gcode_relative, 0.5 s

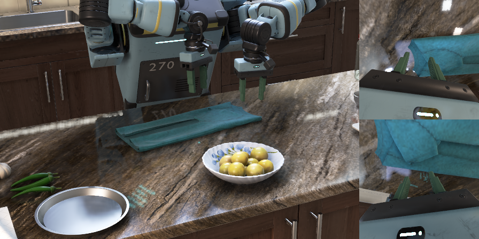R 384 -4 954, 7 1 -100, 56 -83 3, 49. L 494 136 938, -7 -2 -100, -8 -100 2, 49. Base. Camera 2039 -546 1536, -89 26 -37, 29 96 -3

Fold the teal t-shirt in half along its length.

T1 G91 G1 X-12.5 Y63.9 Z-15.6 A1.1 B-0.8 C-11.9 S49.4
T2 G91 G1 X8.1 Y2.7 Z-13.9 A0.8 B0.3 C11.2 S49.4
